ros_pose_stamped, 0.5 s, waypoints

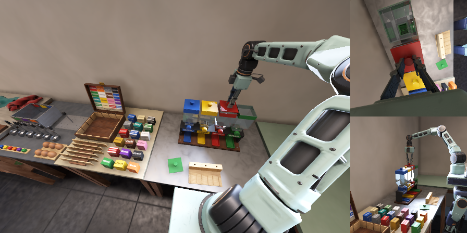R 562 -92 384, 0 -1 -100, -100 0 0, 26. Base. Camera -2 147 831, 67 10 -74, 15 -99 0
pose: {position: {x: 0.5623, y: -0.0916, z: 0.3844}, orientation: {x: 0.707, y: -0.708, z: 0.004, w: 0.000}}
gripper: {position: 0.0262}
base: {forward: 0.0000, left: 0.0000, turn_left: 0.000}

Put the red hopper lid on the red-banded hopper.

pose: {position: {x: 0.5624, y: -0.0918, z: 0.3791}, orientation: {x: 0.707, y: -0.708, z: 0.000, w: -0.002}}
gripper: {position: 0.0194}
